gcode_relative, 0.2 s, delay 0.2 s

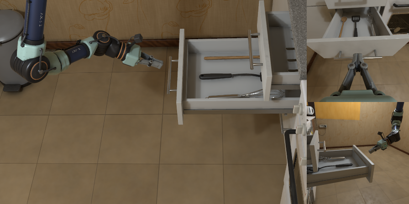R 273 86 96, 87 0 -49, 0 -100 0, 0. Base. Camera 472 -1231 1472, -12 63 -77, 99 7 -9

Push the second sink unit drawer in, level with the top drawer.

G91 G1 X19.9 Y0.1 Z-13.5
